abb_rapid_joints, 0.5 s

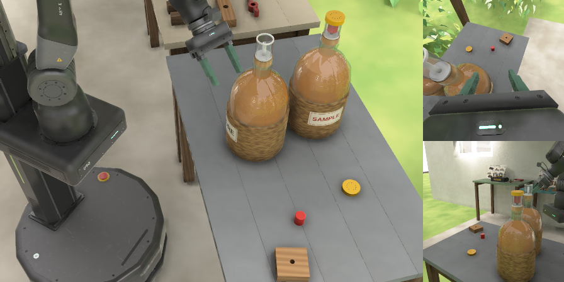R joints -42 19 99 127 -52 94, 448 212 326, 65 -26 -71, -37 -93 0, 68. Torso joints 440. Camera 861 -630 1171, -31 57 -76, 88 48 0
MoveAbsJ [-41.8,18.8,99.5,127.2,-52.0,93.9], vmax, fine, tool0;
g_MoveTo 67.7;
Set_torso [440.4];

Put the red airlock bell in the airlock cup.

MoveAbsJ [-27.6,27.3,97.3,119.4,-41.6,95.8], vmax, fine, tool0;
g_MoveTo 51.7;
